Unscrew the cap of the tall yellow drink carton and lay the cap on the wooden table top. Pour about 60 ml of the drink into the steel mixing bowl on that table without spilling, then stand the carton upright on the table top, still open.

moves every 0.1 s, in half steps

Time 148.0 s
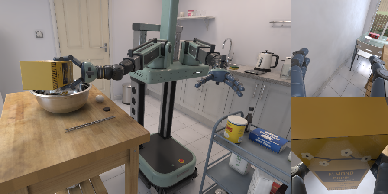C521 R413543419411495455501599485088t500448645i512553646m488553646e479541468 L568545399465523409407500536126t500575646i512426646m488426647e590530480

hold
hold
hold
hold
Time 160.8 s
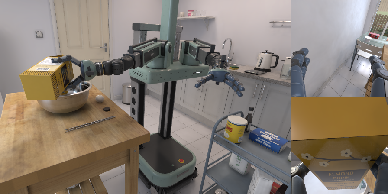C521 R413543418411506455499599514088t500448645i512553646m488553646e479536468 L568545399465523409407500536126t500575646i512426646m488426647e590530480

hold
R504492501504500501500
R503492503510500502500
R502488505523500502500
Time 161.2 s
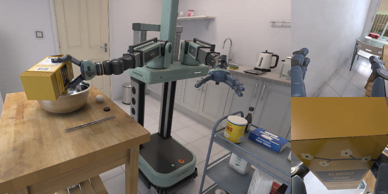C521 R413543418411507456499599517088t500448645i512553646m488553646e479535467 L568545399465523409407500536126t500575646i512426646m488426647e590530480

R502488507533500504500
R501484509541500505500
R503484510544500504500
R502482505545500504500
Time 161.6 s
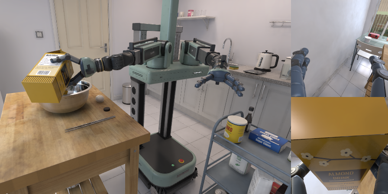C521 R413542420410515458498593538088t500448645i512553646m488553646e479531467 L568545399465523409407500536126t500575646i512426646m488426647e590530480

R505478498545500504500
R503468493547500505500
R504454489548500503500
R504442489548500503500
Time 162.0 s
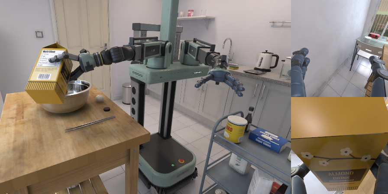C521 R413539419410523463496581559088t500448645i512553646m488553646e479523463 L568545399465523409407500536126t500575646i512426646m488426647e590530480

R504432491545500504500
R505426493545498504500
R502426490545498504500
R495458474547494507500
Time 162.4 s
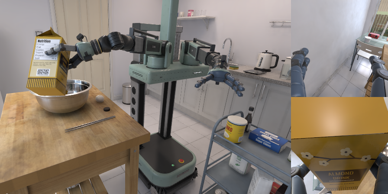C521 R413528417410532471495559581088t500448645i512553646m488553646e479511457 L568545399465523409407500536126t500575646i512426646m488426647e590530480

R486500456544490508500
R478542438544484508500
R474566428541482509500
R472578421541478509500
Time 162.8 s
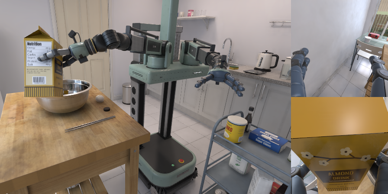C521 R409532408410536474487535593088t500448645i512553646m488553646e475512447 L568545399465523409407500536126t500575646i512426646m488426647e590530480

R473582419541478509500
R472586421541478509500
R475586424537478510500
R480586439529482507500
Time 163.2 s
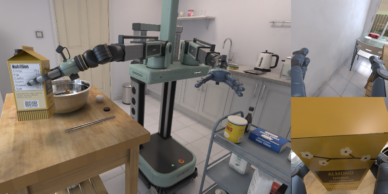C521 R404547395412538472474511596088t500448645i512553646m488553646e469523435 L568545399465523409407500536126t500575646i512426646m488426647e590530480

R486580456521488506500
R492568476514492503500
R498554489
R501538496
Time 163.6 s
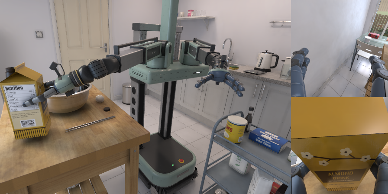C521 R402560389413539470468501595087t500448645i512552646m488553646e466534430 L568545399465523409407500536126t500575646i512426646m488426647e590530480

R502526501
R502514501
R501506503
R503500503
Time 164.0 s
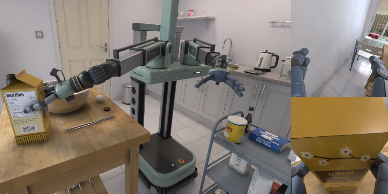C521 R402564389413539470468501595087t500448645i512552646m488553646e466537430 L568545399465523409407500536126t500575646i512426646m488426647e590530480

hold
hold
R502496501
hold
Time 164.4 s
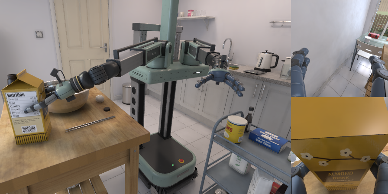C521 R402564389413539470468501595087t500448645i512552646m488552646e466538430 L568545399465523409407500536126t500575646i512426646m488426647e590530480

hold
R501498503502500501500t500519499i500483500m500483500
Rt500501500i500500501m500500501
Rt500498500i500502500m500502500
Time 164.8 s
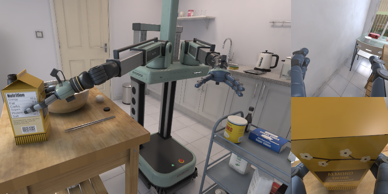C521 R402564389413539470468500595090t500446645i512553646m488553646e466538430 L568545399465523409407500536126t500575646i512426646m488426647e590530480

Rt500497500i500504500m500504500
Rt500491500i500509500m500509500
R500496500t500478499i500522499m500522499
Rt500483501i500518500m500517500
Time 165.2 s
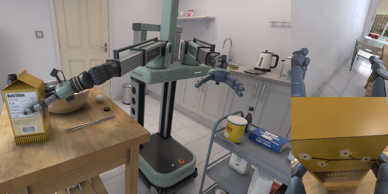C521 R402564389413539470468500595114t500435646i512565647m488565647e466538430 L568545399465523409407500536126t500575646i512426646m488426647e590530480

Rt500492501i500509500
Rt500498500
Rm500499500
Rt500499499
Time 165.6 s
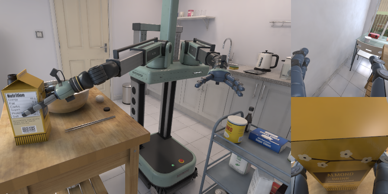C521 R402564389413539470468500595126t500425646i512575647m488575646e466538429 L568545399465523409407500536126t500575646i512426646m488426647e590530480

Rm500499500
hold
hold
hold
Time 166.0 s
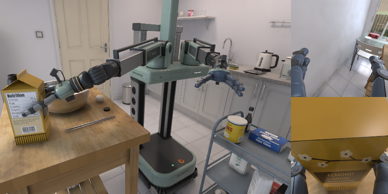C521 R402564389413539470468500595126t500425645i512575647m488574646e466538429 L568545399465523409407500536126t500575646i512426646m488426647e590530480

hold
hold
hold
R504496501
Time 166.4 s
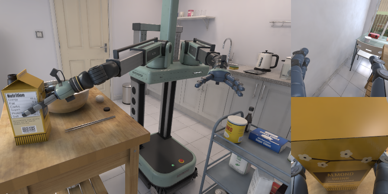C521 R402564389413539470468500595126t500425645i512575647m488574646e466538429 L568545399465523409407500536126t500575646i512426646m488426647e590530480

R507494503
R515488506
R522480508
R536470513
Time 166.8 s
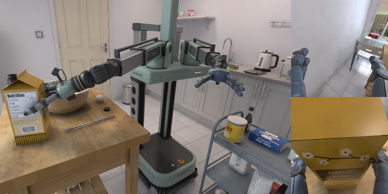C521 R404563389413539470468500595126t500425645i512575647m488574646e468537430 L568545399465523409407500536126t500575646i512426646m488426647e590530480

R547460518
R562450521
R574442526
R572442525
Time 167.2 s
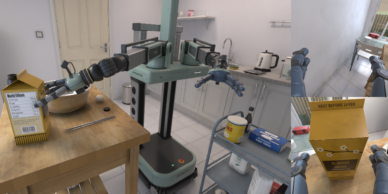C521 R412556392413539470468500595126t500425645i512574647m488574646e475531434 L568545399465523409407500536126t500575646i512426646m488426647e590530480

R561452521
R542466514
R523480507
R509490504
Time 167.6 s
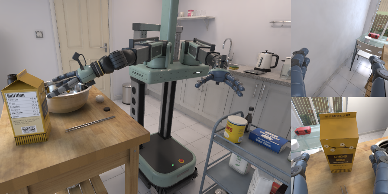C521 R420550395413539470468500595126t500425645i512574647m488574646e482526437 L568545399465523409407500536126t500575646i512426646m488426647e590530480

hold
hold
hold
hold
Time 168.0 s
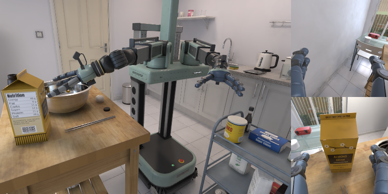C521 R420550395413539470468500595126t500425645i512574647m488574646e482525437 L568545399465523409407500536126t500575646i512426646m488426647e590530480

hold
R502498501
hold
hold
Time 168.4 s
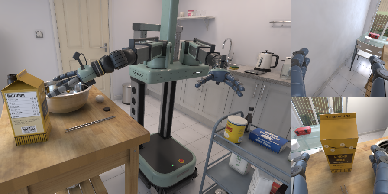C521 R420550395413539470468500595126t500425645i512574647m488574646e482526437 L568545399465523409407500536126t500575646i512426646m488426647e590530480

hold
hold
hold
hold
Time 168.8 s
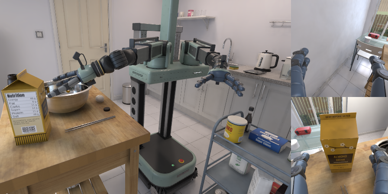C521 R420550395413539470468500595126t500425645i512574647m488574646e482526437 L568545399465523409407500536126t500575646i512426646m488426647e590530480

hold
hold
hold
hold
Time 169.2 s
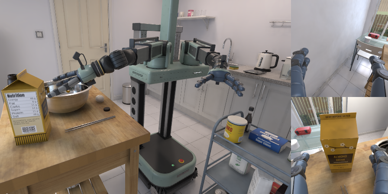C521 R420550395413539470468500595126t500425645i512574647m488574646e482526437 L568545399465523409407500536126t500575646i512426646m488426647e590530480

hold
hold
hold
hold
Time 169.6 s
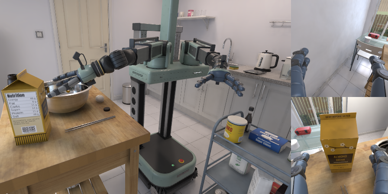C521 R420550395413539470468500595126t500425645i512574647m488574646e482526437 L568545399465523409407500536126t500575646i512426646m488426647e590530480

done
